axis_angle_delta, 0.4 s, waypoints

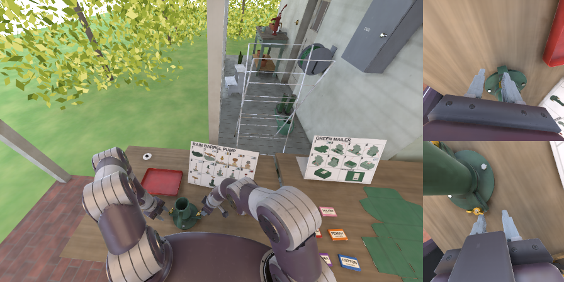R 339 72 59, 0 31 -95, 92 -38 -13, 38. L 293 299 59, 0 -31 -95, 91 -39 13, 38. Base. Camera 22 10 959, 69 6 -72, 9 -100 0

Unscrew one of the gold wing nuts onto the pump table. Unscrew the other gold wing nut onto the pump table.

right position: 1.8 3.5 0.0; rotation: -0.69 -0.68 -0.25 0.2; gripper: 3.8
left position: -1.9 -3.5 -0.1; rotation: 0.41 0.82 -0.40 0.2
base: 0.0 0.0 0.0
